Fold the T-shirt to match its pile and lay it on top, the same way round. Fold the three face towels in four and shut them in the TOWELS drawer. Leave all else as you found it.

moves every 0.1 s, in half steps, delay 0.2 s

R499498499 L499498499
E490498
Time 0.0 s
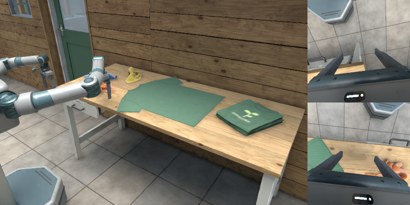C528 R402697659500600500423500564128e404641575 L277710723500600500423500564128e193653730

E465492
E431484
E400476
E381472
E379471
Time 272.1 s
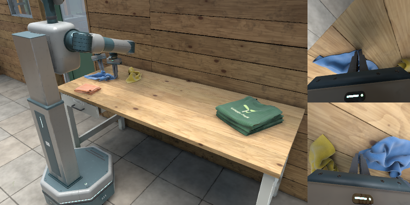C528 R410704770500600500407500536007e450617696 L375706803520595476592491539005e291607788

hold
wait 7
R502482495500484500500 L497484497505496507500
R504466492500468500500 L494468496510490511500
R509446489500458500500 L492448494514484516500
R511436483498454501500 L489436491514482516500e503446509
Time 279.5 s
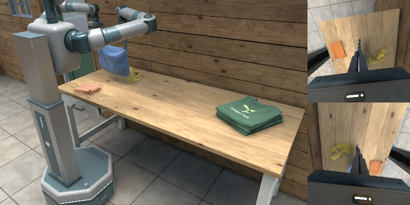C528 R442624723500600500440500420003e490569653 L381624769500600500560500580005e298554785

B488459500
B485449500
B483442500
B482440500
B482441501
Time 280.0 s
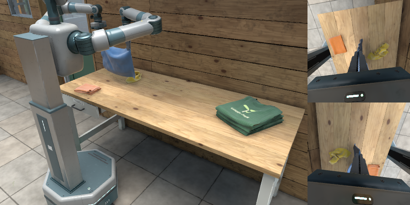C528 R454624706500600501440500420003e505569634 L394624752500600500560500580005e313554766

B483445501
B486452500
B489462499
B492473500
B496487500
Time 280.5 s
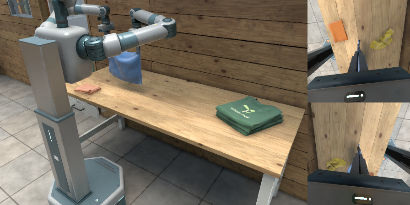C528 R473624682500600501440500420003e521569611 L412624727500600500560500580005e329554743

hold
hold
hold
hold
hold
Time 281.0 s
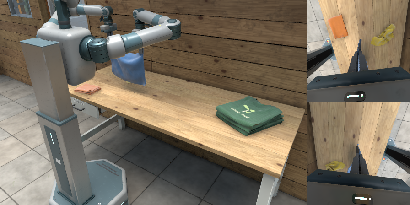C528 R475625679500600500440500420003e523569609 L414625724500600500560500580005e331554740

hold
hold
hold
hold
hold
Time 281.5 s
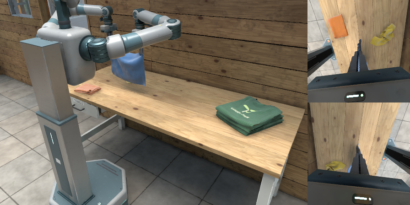C528 R475624678500600501440500420003e523569608 L415624723500600500560500580005e331554740

hold
hold
R510498473 L509498476
R520498453 L516498454
R528498433 L524498435
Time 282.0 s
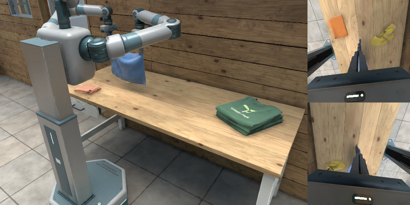C528 R475624678500600501440500420003e524569608 L415624724500600500560500580005e331554740

R531498426 L528498427
R533498423 L529498424
R531500424 L528498427
R529500424 L526500428e556484489
R529500424 L526500428
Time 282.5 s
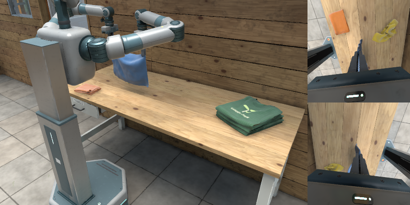C528 R481624665500600501440501420003e529570594 L420624711500600501560500580005e340552739

R528500422 L526500428
R528500422 L523500426
R526500421 L521502425
R522500423497500499500 L517502426
R513502421 L508502425
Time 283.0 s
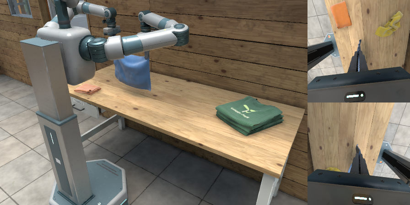C528 R487625651500600501440501420003e532572578 L425625697500600501560500580005e351549736

R503504423e503500429 L498504427
R487510426 L480512431e526490489
R474518431 L466520438
R464528438 L457532443
R462540445 L457540449
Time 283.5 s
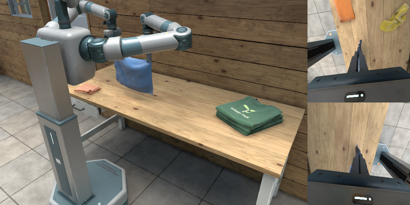C528 R489626636500600500440501420003e533573564 L426626683500600501560499580005e359546734

R465550453 L462552456
R472560461 L469558464
R484566478 L481566483
R497568497 L494568500
R510566518 L508568518
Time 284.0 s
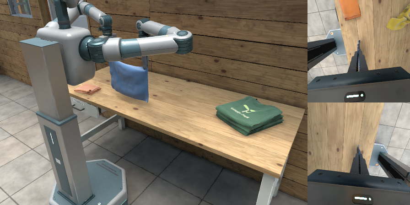C528 R483636626501600500440500420003e533578558 L419636674500600501560500580005e362551734

R519564531 L517566530
R525562536 L523564536e506546511
R527558535 L524558538
R519540525 L518540528
R509522514
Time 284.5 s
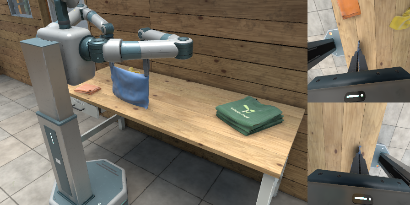C528 R486649630500600499440499420003e534585560 L421649678500600500560500580005e364560736

hold
hold
L496500501
hold
hold
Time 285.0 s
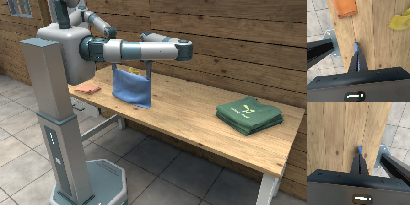C528 R488653632500600500440500420003e534587561 L423653681500600500560500580005e364562737

hold
L496498501
R496496501 L494498502
hold
hold
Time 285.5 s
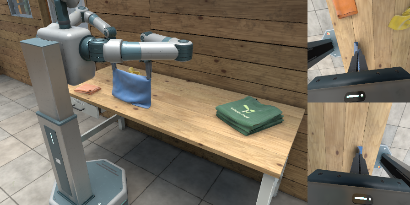C528 R488653632500600500440500420003e534587561 L423653681500600500560500580005e364562737

hold
hold
R508516510498500501500 L508518510498500501500
R518536521497500503500 L518536521496502501500
R526552531 L526550533494500502500
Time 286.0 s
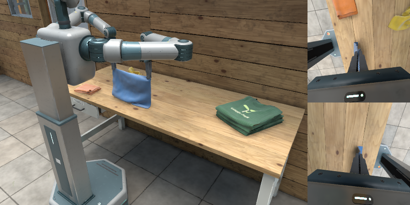C528 R488653633500600500440500420003e534587562 L423653682500600500560500580005e364563737

R530556538497500503500 L529554541495500504500
R531554542496500501500e499520534 L530554545
R532554542496500501500 L530554543497500503500
R532552544496500501500 L530554545
R532552544 L530554545496500501500
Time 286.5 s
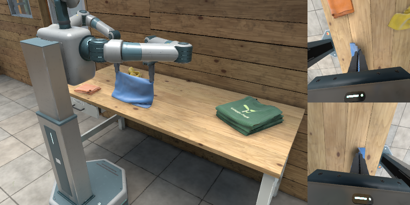C528 R494663639498600497440496420003e533592566 L429663689498600497560504580005e365572738

R533552546496498501500 L531552546
R533552546 L531552546496500501500
R533550546496500501500 L533550546e516538497
R533550546497500503500 L533550546497500503500e521538495
R533550546 L533550546e523534494
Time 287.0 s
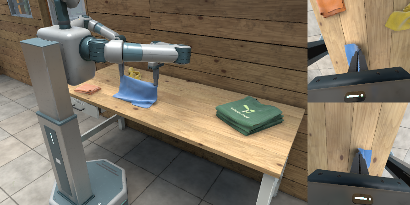C528 R501674649496600494440493420003e533597574 L436674698496600494560507580005e367580738

R535550545497500503500 L532550548497500503500
R533548546 L533550548
R535546547496500501500 L534548550496500501500
R534546550496500501500 L534546550496500501500
R536546549496500501500 L534546550496500501500
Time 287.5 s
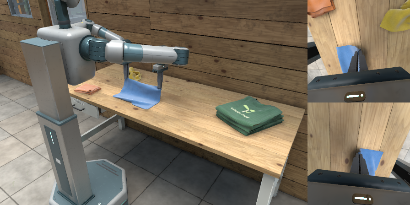C528 R508684658493599492440489421003e531602583 L443684707493599492560511579005e372588737

R534546550496500501500 L536546549496500501500
R536544549496500501500 L536546549497500503500
R536544549 L536544549
R537542551498500501500 L537544551499500503500e543540470
R537542551498500501500 L537542551e548540468
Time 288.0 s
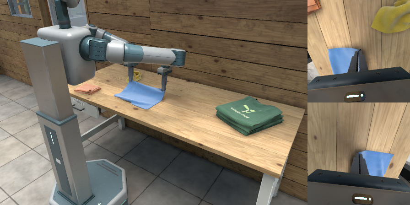C528 R515694668491599489440486421003e527607594 L450694717491599488560515579005e378597733

R537540553498500501500e469522574 L537542551498500501500e551542463
R539540550496500501500 L537540553498500501500
R536536549 L534536550498500501500
R527524535 L525524536
L513514519500500500500
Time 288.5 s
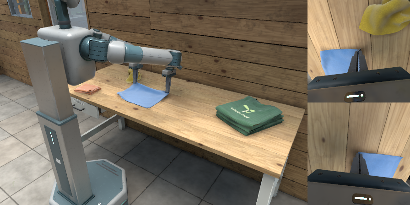C528 R523703678489598487441483422003e521611607 L458703727490599486560517578005e387605726

hold
R498498501
hold
hold
hold
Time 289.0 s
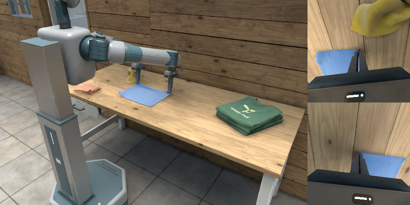C528 R526705682490599486440483422003e520613610 L461705731489598486560518578005e390607724

R512496511503500497500 L510498511505500496500
R526496521506498494500 L524498521509500495500
R538496529510498492500 L536496532512500492500
R543498534511500490500 L542498534514500491500
R543498534511500490500 L542498534513500489500
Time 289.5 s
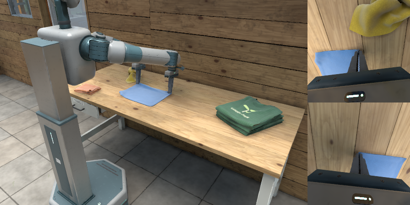C528 R528705684491599488441485421003e519613611 L463705733491599488560515579005e392607723

R543498534513500489500 L542498534513500489500
R543496534513500489500 L542496534513498489500
R541496532513498489500 L541496532514498491500
R529496524 L527496524
R517498513 L515496514507500495500
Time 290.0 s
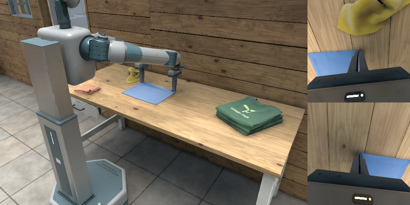C528 R537705691497600496440495420003e518613614 L472705740498600496560504580005e397608718

hold
hold
hold
hold
hold
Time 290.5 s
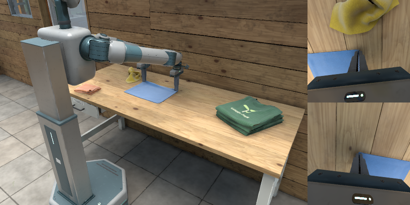C528 R540705693500600499440499420003e517613615 L476705742500600500560500580005e399608717

hold
L495496498
R497496497
hold
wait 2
R495474498507502495500e513484483 L493480498507500495500e489478517
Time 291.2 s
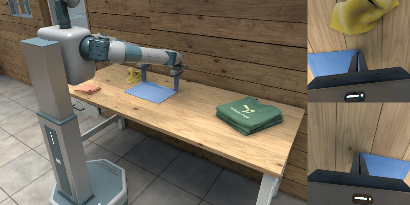C528 R541705693500600499440499420003e517613614 L476705742500600500560500580005e398608717

R492452494513502489500e529470456 L490462495512500492500e471456538
R487436488518502485500e542460432 L484446491515500488500
R479432477519500487500 L479442482516502486500
R473434471519500487500 L477446476516502486500
R469440466517500488500 L473450471514500487500
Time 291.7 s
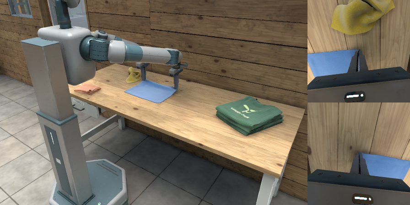C528 R540699692505600506440508421003e524607605 L475700742504600507560492580005e392599725

R464446464517500488500 L470456468515500488500
R460452459515500488500 L467460465515500488500
R456460454516500490500 L463466460515500488500
R455466450516500490500 L462470456512500487500e470462519
R454472448516500490500 L460474457513500489500
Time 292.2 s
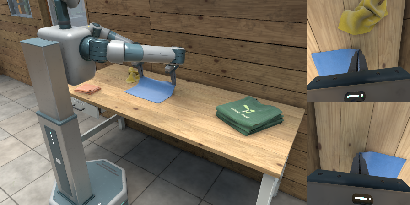C528 R534688685514597517441522422003e530602589 L470691736513598518559478578005e382589732

R454476448513500489500 L461478454513500489500
R454480448513500489500e508494442 L461482454513500489500
R454486446513500489500 L461488454513500489500
R453492444513500489500 L459492455513500489500
R451500445513500489500 L459498455514500491500
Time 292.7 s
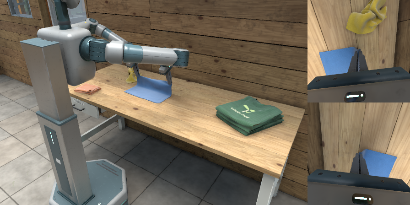C528 R526683675521594527443534425003e532601575 L462687727521594527557466575005e377583734

R454504446513500489500 L459504455514500491500
R454510446513500489500 L461510454514500491500
R454514448515500488500 L462514456513500489500
R455518450515498488500 L462516456513500489500
R456524452515498488500 L462520458515500488500
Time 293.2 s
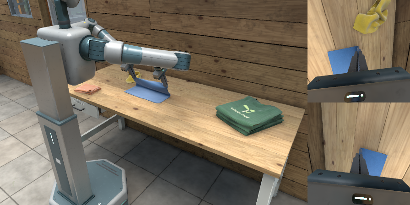C528 R517684664528589535446545429003e532605564 L455687719527589536554455571005e375585735

R456530454515500488500 L463524462515500488500e509538495
R460538457517500488500 L466532463515500488500
R465542461517500488500 L470536468517500488500
R469548466517500488500 L473542471517500488500
R473554471516500486500e483550481 L477546476517500488500
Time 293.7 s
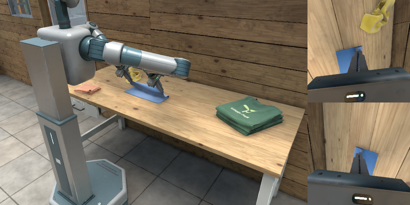C528 R509690655534583545450556434003e530612556 L448692711534583545550444566005e377594734

R478560478518500485500e480554486 L481550483518500485500e501588485
R483558487518500485500 L485550488518500485500e488598485
R487544492 L489536493e483580489
R490524497509500495500 Le489546493
R495508498
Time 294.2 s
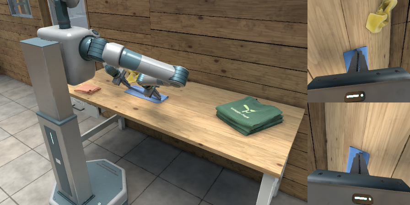C528 R505701651541574554456568441003e526622552 L445702707541574554545433559005e377610731

hold
L497500499
hold
hold
hold
